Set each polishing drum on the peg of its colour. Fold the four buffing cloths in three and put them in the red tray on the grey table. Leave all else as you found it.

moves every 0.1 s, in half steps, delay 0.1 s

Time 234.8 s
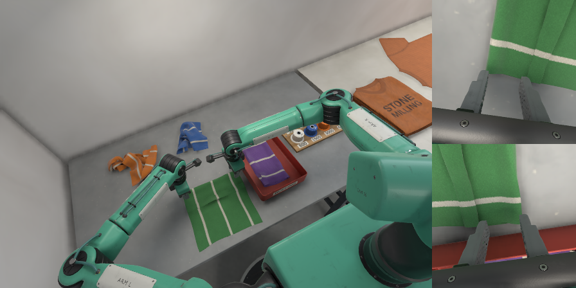C553 R501725381500600500458500591039e590649393 L448724357501600499541499409040e407655275

R499518506 L499518506
hold
hold
hold
R503510495 L504510498
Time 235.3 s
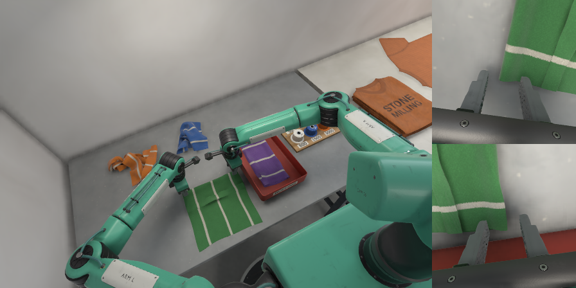C553 R499728384500600500458500591039e589651393 L446728360500600500541500409040e409657277

R504522493 L504522493
R504526493 L504526493
R504524493 L503524495
R503522495 L505522496
R504518498 L504518498
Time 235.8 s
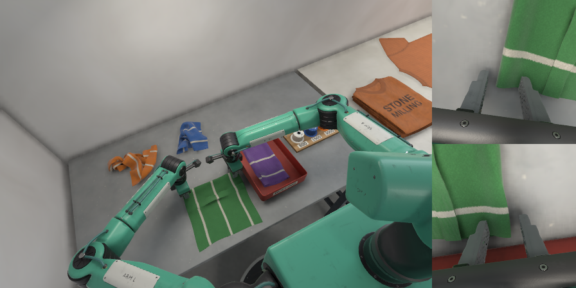C553 R500734383500600500458500591039e588654392 L447733360500600500541500409040e409659277

R503512499 L503512499
R503508499 L501508498
hold
hold
hold
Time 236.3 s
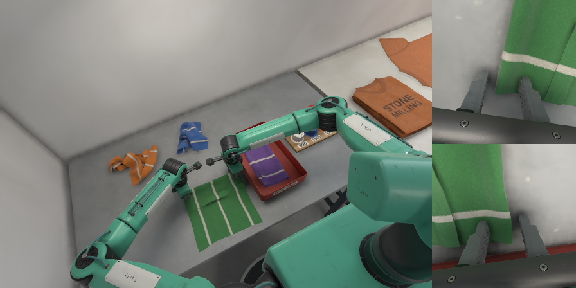C553 R500736383500600500458500591039e588655391 L447736359500600500541500409040e410660277

R504504498500500500492 L502502497500500500492
R503504495500500500486 L504502493500500500486
R504504493 L505502491
R506504494502500501490 L505502491502500501490
R506504494 L505502491500500500490
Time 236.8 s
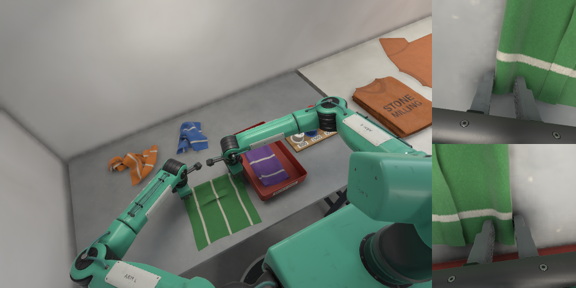C553 R500736382500600500458500591017e588655391 L447736359500600500541500409017e410660276

R506504494500500500496 L504502493500500500495
R507504492 L504502493
R507504492500500500493 L503502490499500502495
R507504492500500500493 L503502490
R509506494500500500495 L503502490500500500495
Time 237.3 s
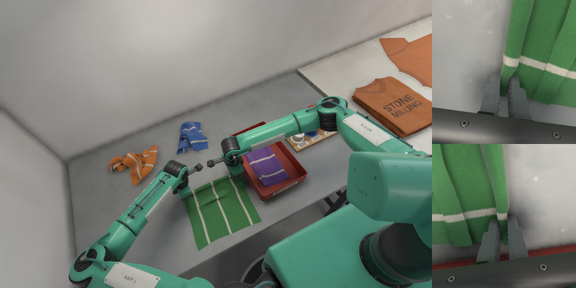C553 R500736381500600500458500591010e588655391 L448736357500600500541500409011e409660275

R509506494500500500495 L503502490500500500495
R507506492500500500495 L503502490500500500495
R506506494
hold
hold
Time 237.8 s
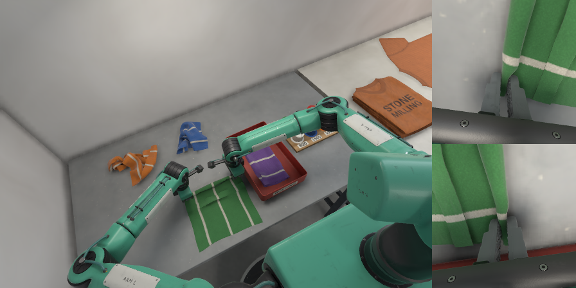C553 R501736379500600500458500591009e589655391 L449736356500600500541500409009e409660274

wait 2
R507490497 L502488497
R507474492 L503470495
R508454486 L506452487
R513442478 L512442477e487470490
R517438473 L513438471e487468487
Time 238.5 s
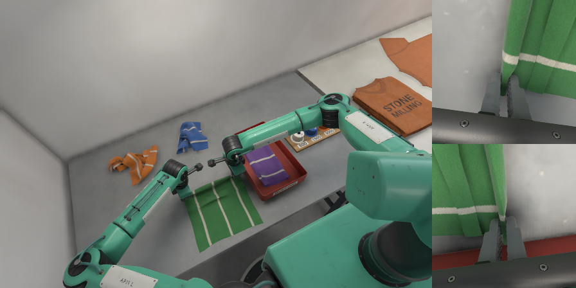C553 R502730377500600500458500591007e590653393 L449730354500600500541500409009e408658273

R517440473e508466510 L515438472e489476487
R515442472 L513440471
R515442472 L513442471
R514442469 L511442470
R514442469 L513442468
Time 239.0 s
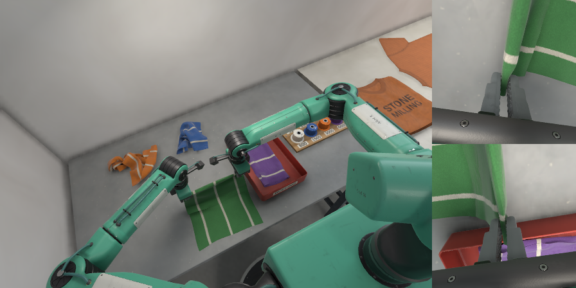C553 R505714370500600500458500591007e593644395 L452713346500600501541500409009e404651267

R513442471 L510440468
R511446470 L507444469
R508456475 L506456475
R506470483 L504468481
R504484493 L503484490
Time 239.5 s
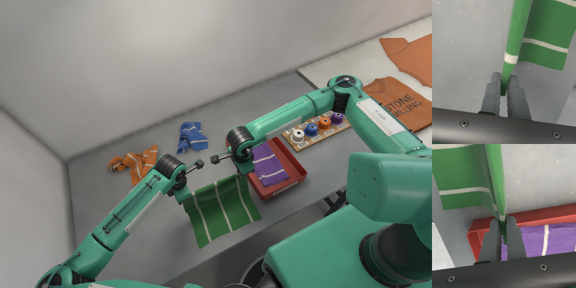C553 R507700362500600500458500591008e593637396 L454700339500600501541500409009e402645262

R504494498
hold
hold
hold
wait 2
R506484494 L503484495
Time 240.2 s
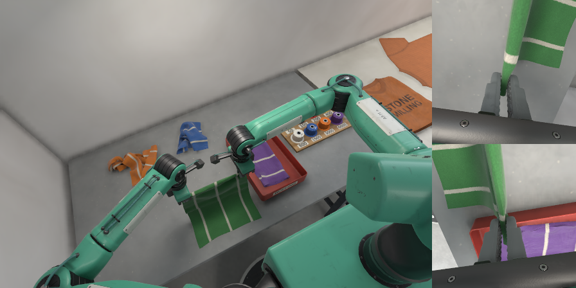C553 R508699362500600500458500591007e593636396 L455699338501600500541500409009e402645261

R509468489 L506466490
R512450484500504500500 L508448486499502502500
R513436478500506500500 L508434486499506502500
R515424476500508500500 L506422490500508500500e496466502
R515418476500512500500 L502414497500512500500
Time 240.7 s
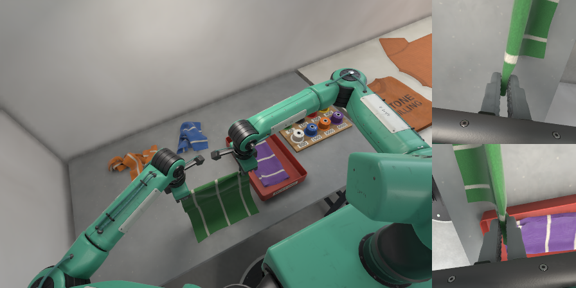C553 R509687358500600500461500592008e593631396 L456687336500600500539500408009e401641261

R513416478501520498500 L500414512500520500500
R512420479501524498500 L498420527499526502500
R512432484500528500500 L497430540499528502500
R513444487500532500500 L497440547500530500500
R513456487500532500500 L499452551500532500500e510472548
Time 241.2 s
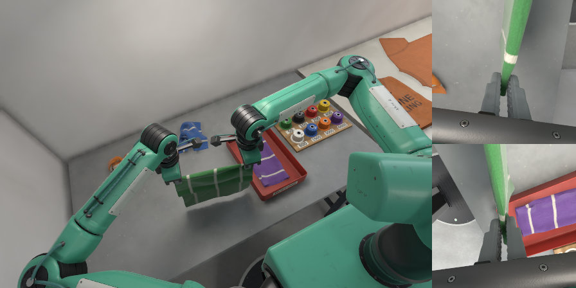C553 R512667353499600500481500598007e593619396 L455667342500600500519500402010e402633268

R509464485500532500500e499468495 L502462550499534502500e510460546
R508472486500532500500e498474496 L504470551501532503500e519468546
R507480488500532500500e499480497 L506476553502532501500
R506488490498532499500e499488497 L509486555502532501500
R507492492498532499500e499490497 L514490558502532501500
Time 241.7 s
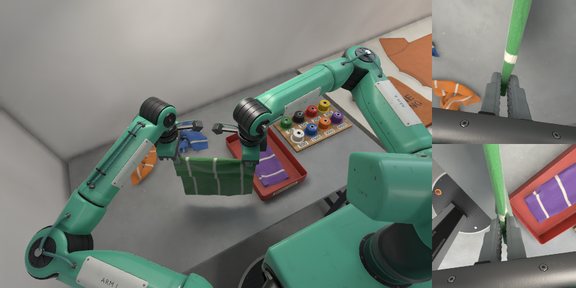C553 R513659349499600500514500599007e593611395 L456658358501600500486500401010e406626283

R506494494500532500500e500494500 L518494560501532503500e527476552
R508496495500532500500 L522494560501532503500e525468551
R508496495500532500500 L527492559502532501500e530482555
R505496499500532500500 L529494560502532501500e533492557
R503496502500532500500 L531494561502532501500
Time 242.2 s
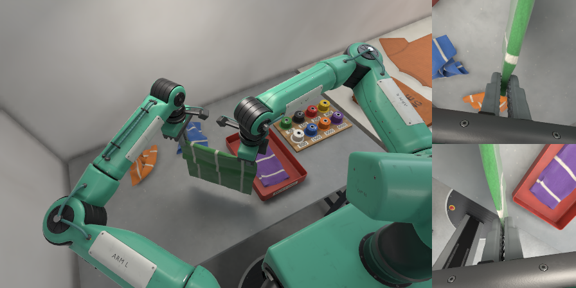C553 R514658349499600500540500592003e593609394 L460657373500600499460500408010e412621294

R505496503500532500500 L535494561502532501500
R506496506500532500500 L541496560502532501500
R508498507500532500500 L545496558502532501500
R509498508500532500500 L549496558500532500500
R510498511500532500500 L554496558500532500500
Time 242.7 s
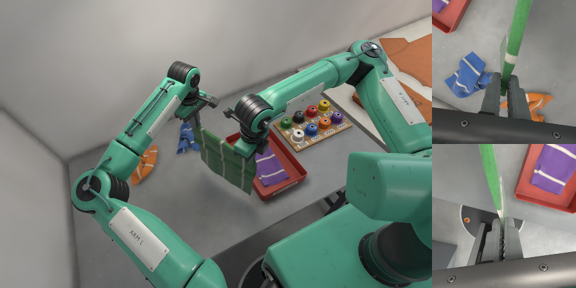C553 R514657351499600500566500575003e595607394 L470657389500600499434500425010e422620310

R512498514500532500500 L560498560502530501500
R516500517500530500500 L564498557503530499500e564490557
R522500518500530500500 L569498556503530499500
R527498521500528500500 L571498553502528501500
R537498525500522500500 L576500548502522501500
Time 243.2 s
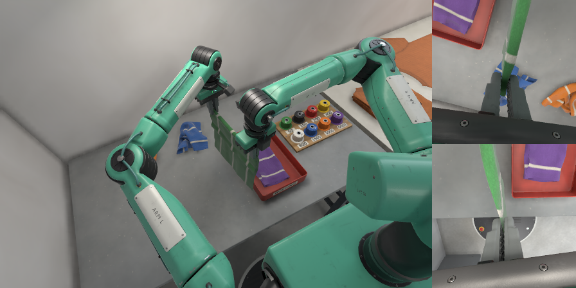C553 R518657356500600500585500553003e600606395 L487657405500600499415500447009e439618325

R547500526500518500500 L578500545502516501500
R553504525498512499500 L573502537502512501500
R552508522498506499500 L566506531503508499500e563496531
R545508515500504500500 L550508521503504499500
R533506511 L534504514
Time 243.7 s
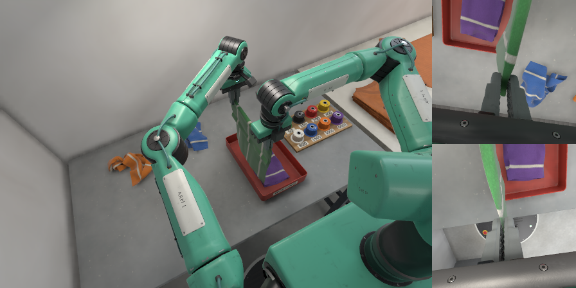C553 R531658363499600500591501542003e615608396 L506658417500600500409500458009e458618337

R519504504 L516502505
hold
L497498498
hold
L498498496500500500500
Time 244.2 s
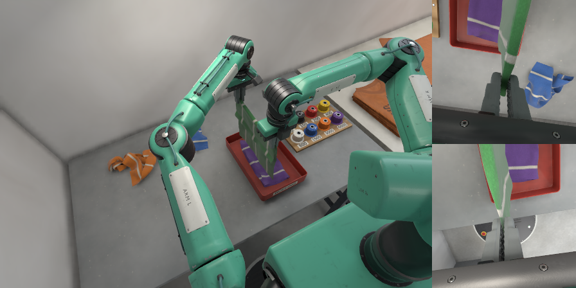C553 R534659365499600500591500541003e620609396 L510659418500600500409500459009e462618339

hold
hold
hold
hold
hold
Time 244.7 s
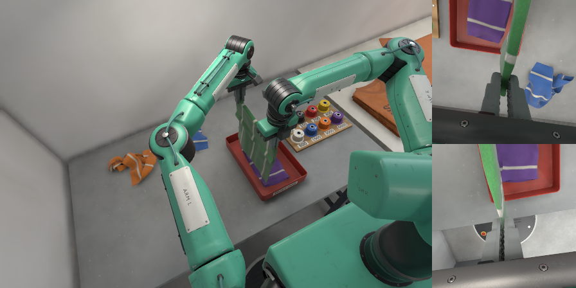C553 R534659365499600500591500541003e620609396 L510659418500600500409500459009e463618339

hold
hold
hold
hold
hold
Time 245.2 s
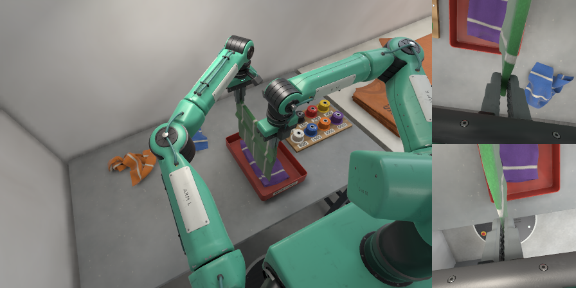C553 R534659365499600500591500541003e620609396 L510659418500600500409500459009e463618339

hold
hold
hold
hold
hold
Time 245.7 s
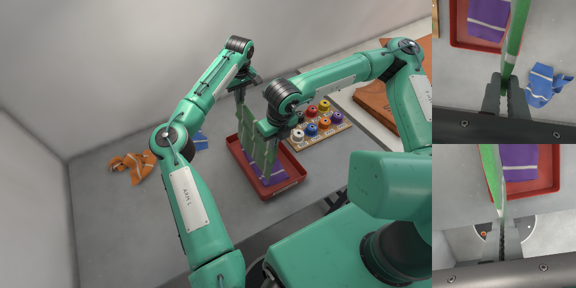C553 R534659365499600500591500541003e620609396 L510659418500600500409500459009e463618339

hold
hold
hold
hold
hold
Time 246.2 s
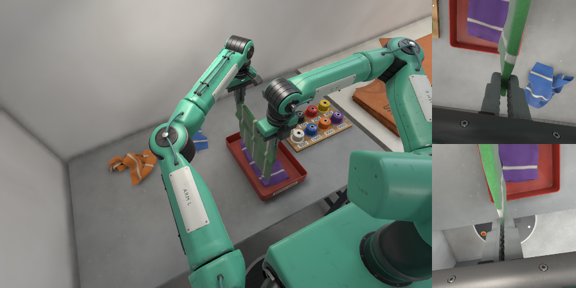C553 R534659365499600500591500541003e620609396 L510659418500600500409500459009e463618339

hold
hold
hold
hold
hold
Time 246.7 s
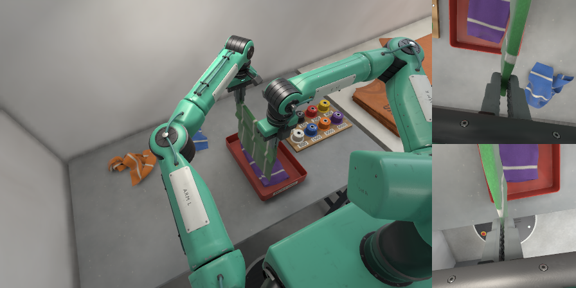C553 R534659365499600500591500541003e620609396 L510659418500600500409500459009e463618339

hold
hold
hold
hold
hold
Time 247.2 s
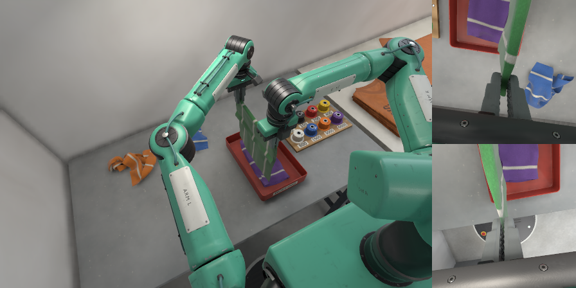C553 R534659365499600500591500541003e620609396 L510659418500600500409500459009e463618339

hold
hold
hold
hold
R496514495 L495512497
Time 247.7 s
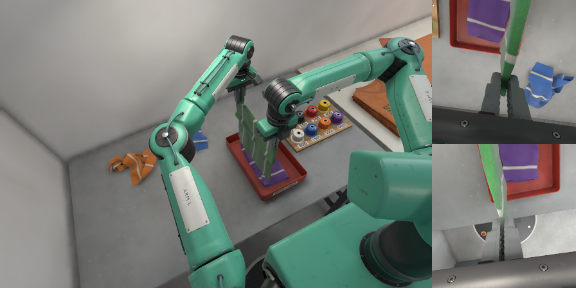C553 R534659365499600500591500541003e620609396 L510659418500600500409500459009e463618339

R496528495 L495528497
R499540497 L498540499
R507544500 L504542500
R521542504 L520540505
R533536511 L532536513
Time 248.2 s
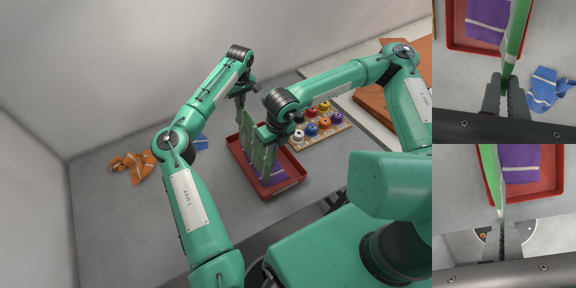C553 R535668365500600500591500541003e621613397 L511668419500600499409500459009e462622339

R541534513 L540532515
R543534514 L540532515
R540534515500500496500e538514495 L537532516502500497500
R538536514502500492500 L536534515504500493500
R535538512503498490500 L534536514505500491500
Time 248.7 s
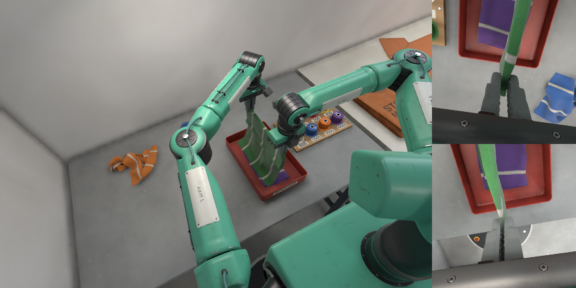C553 R546677370501600501591499541003e632619396 L522677424502600500409501459009e472627343

R535538512503498490500 L534536514506500490500
R536538515503500490500 L536536515505500491500
R538540514503500490500 L534536514505500491500e531520507
R538540514505500491500 L535538512505500491500e531520507
R535540512505498491500 L534538514505498491500
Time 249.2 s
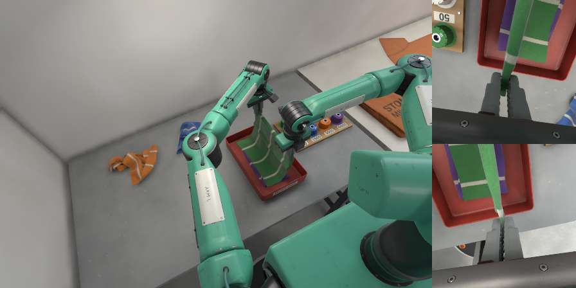C553 R556688375509599504591490541003e638623395 L531688428510599504409510459009e479634344

R535538512503498490500 L534538514505498491500
R532536513503500490500 L532532513505500491500
R522522506 L520520505
R507508500
L498498496
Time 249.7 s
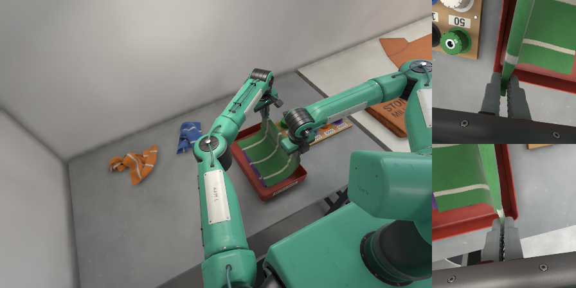C553 R563697378515599507590483541003e643627394 L539696432516599507410517459009e486640345

hold
hold
hold
hold
hold
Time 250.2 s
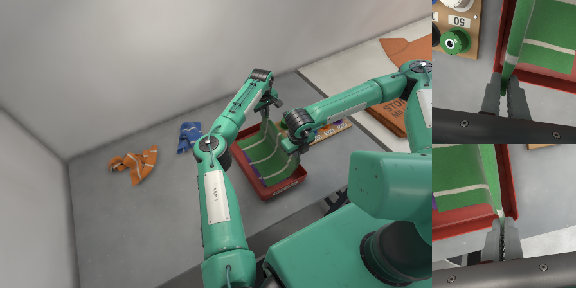C553 R563697378515599507590483541003e643627394 L539696431516599507410517459009e486640345

hold
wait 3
R512518503502500497500 L510518503502500497500
R522540506502500492500e504514500 L519540507504500493500
R509548501e492518502 L511548502503500495500e518518501
R488546493e477522507 L488544493e497526498
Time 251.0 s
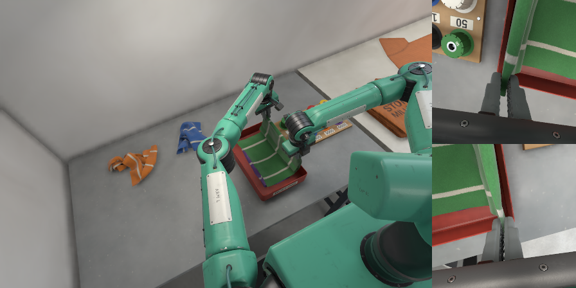C553 R566703379519598508589480541003e643628394 L542702433519598508411520460009e488643345

R470540484 L467538485e473532491
R460534478 L459532480
R456528476 L455526477
R456528476 L457526479
R456528476 L457528479
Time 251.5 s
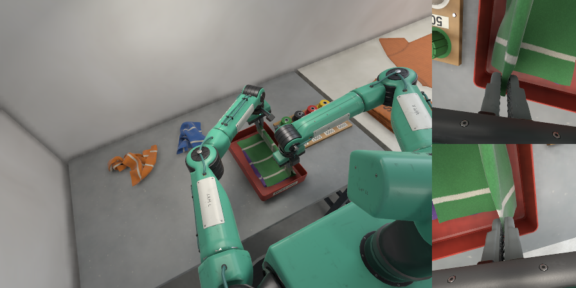C553 R557713375519598508589479541003e633634396 L533712429519598509411521460009e479649342

R458530477 L457528479
R458532477 L457528479
R458534477 L459530480
R460534478 L460534481e472518485
R463538480 L462536482e475514487
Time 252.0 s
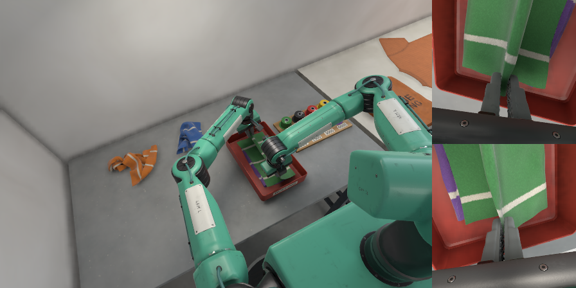C553 R546721370519598508589479540003e619641397 L522721424519598508411521460009e468655338

R465538481 L464536483
R465538481 L465536484
R473532483 L473530486
R481524486 L480522490
R491512492 L491510495
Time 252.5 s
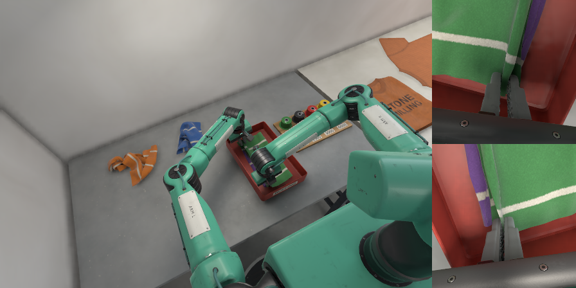C553 R538731366519598508589479540003e608649396 L513731420519598508411521460009e461659334

hold
hold
hold
R496500495500500500510 L493496496500500500514
R491500492500500500522e488498500 L489496495500500500516
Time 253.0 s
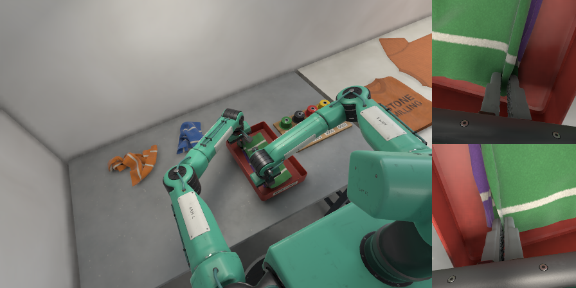C553 R537732366519598508589479541004e607650396 L513732419519598508411521460009e460660333

R488498493e484496500 L488498493
R489498495502500501511 L489498491501500498511
R490498494 L489498491
R491494492 L490492494
R492476493 L490474494
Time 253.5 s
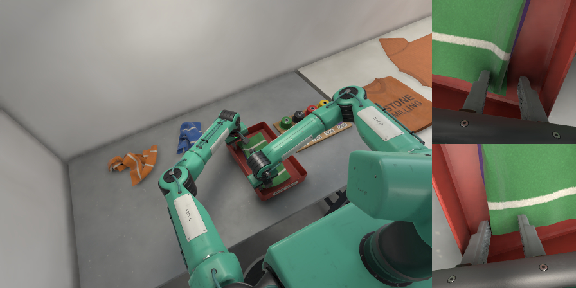C553 R534732365519598509589479540036e603650396 L509732418520598509411521460036e457660331

R491454495499500502500 L490452494499500502500
R488430493496498507500 L489430491497498510500
R486418492493496515500 L486418489493496515500e497444517
R495422497490490520500 L484420488490490520500
R506434501488484521500 L480430483488484523500
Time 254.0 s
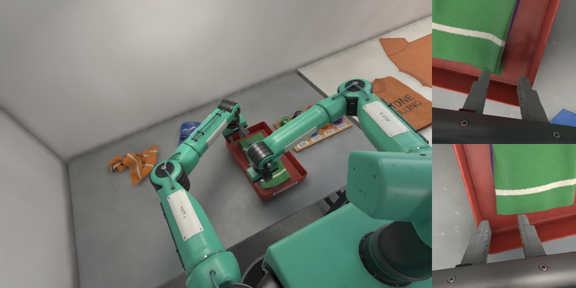C553 R531716363511599506589488543036e605643397 L506716416512599506411513457036e453652332

R517442510491476515500 L476440474490478517500
R526448516494470510500 L467448466494470510500
R530454520497468505500 L460454462497466505500
R531458521498466499500 L461458460499466502500
R533458522499466497500 L463458461498466499500
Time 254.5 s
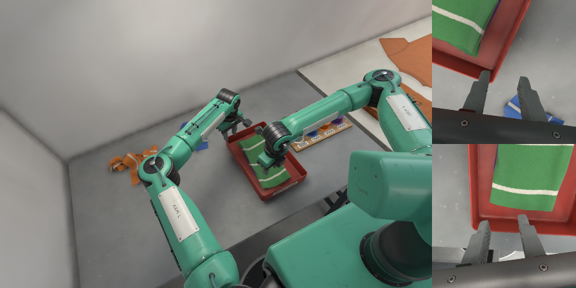C553 R537702368499600500576501565036e622636398 L498702409500600500424500435036e448642331

R533460522500468500500e543468495 L463460461498466499500e457480471
R527468517500474500500 L472468469500474500500
R520478510501482498500 L480478479500482500500
R509490505501490498500 L488488488
R502496501
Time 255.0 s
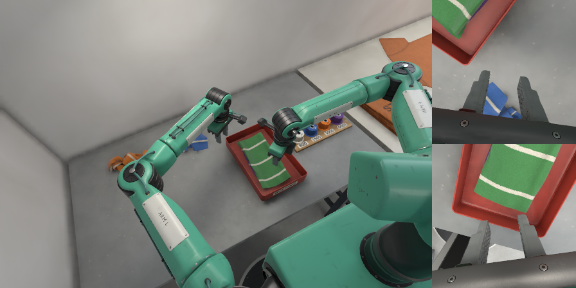C553 R544694373500600500558500581036e632629397 L490694401500600500442500419036e437637324

hold
hold
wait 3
R498498496 L498500496
hold
hold
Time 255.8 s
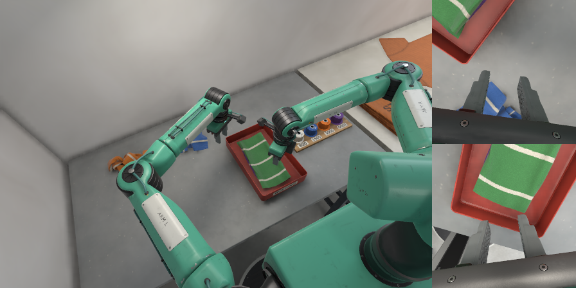C553 R544694373500600500558500582036e632629397 L490694401500600500442500419036e437637324

hold
R501498503500492500500 L497498498500492500500
R500498507500482500500 L493500500500482500500
R499496513500472500500 L487502502500474500500
R500496516500464500500 L485504502500470500500
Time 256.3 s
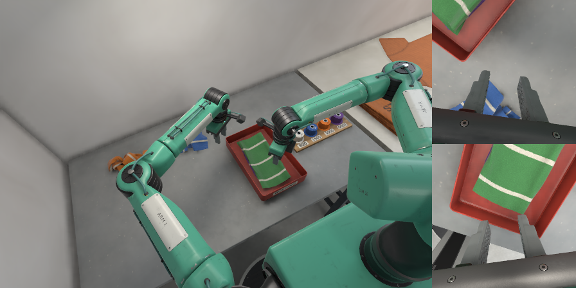C553 R544694374500600500553500585036e632629397 L489694401500600500447500415036e437637324

R500496516500462500500 L483504501500468500500
R500496516500462500500 L483504501500466500500
R499496518500462500500 L483502501502466501500
R499496518500462500500 L483504501502468501500e498500499
R501496517500462500500 L483504501500468500500e500500500
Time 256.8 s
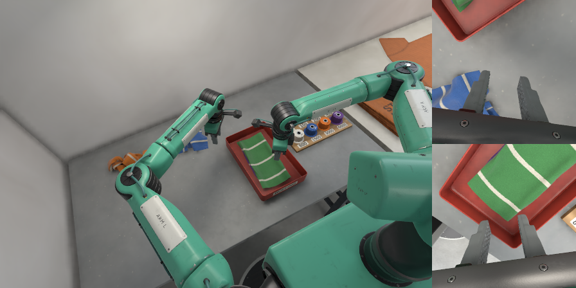C553 R543693379500600500520500598036e633628396 L484695402500600500475500403036e435639323

R501494517500462500503 L482504503500466500503e502504501
R499494518500462500500 L485504502500466500500e502504501
R497496517500462500500 L485504502500468500500
R498496515501462498500 L484504504501468498500
R498496515501462498500 L485506502501466498500
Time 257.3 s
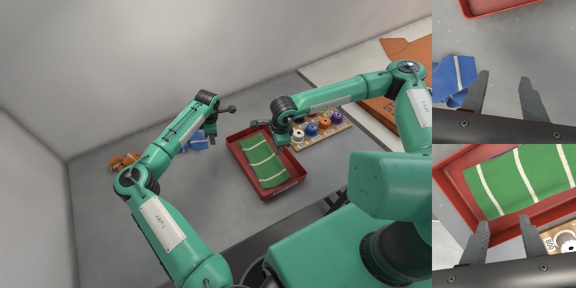C553 R543693384500600499484501599039e634628396 L480697403500600500506500400039e435639322

R497498517500462500500 L485506502500468500500
R497498517500462500500e497496501 L486506503500468500500
R497498517500462500500e495494501 L488508504500466500500
R495496516500462500500 L488508504500466500500
R493498515500462500500 L488508504500468500500
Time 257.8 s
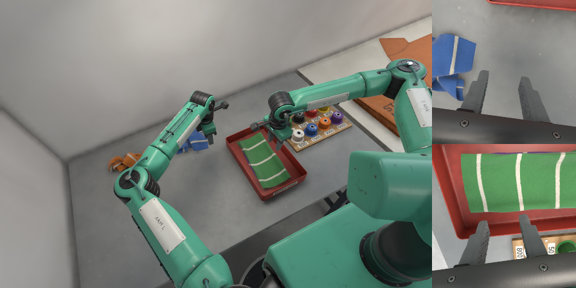C553 R542692389500600500450500586039e634627396 L476699405500600500537500407039e434641321

R493498515500462500500 L487510506500468500500
R493498515500462500500 L489508507502468501500
R492498516502462501500 L490508505502466501500
R491498515502462501500 L490510505500466500500
R489500514500462500500 L489510507500468500500
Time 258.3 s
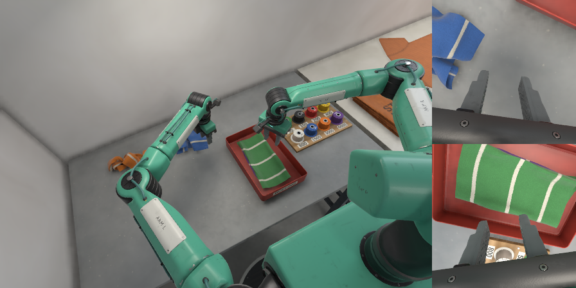C553 R541692394500600500422500563039e632627397 L472702407500600500564500423039e435643321

R489500514500462500500 L490510508500468500500
R489500514500462500500 L491512506500466500500e509502508
R489500514500462500500e485496502 L493512508500466500500
R489500514501462498500e482496503 L492510509500468500500
R487498513501462498500 L493510508500468500500
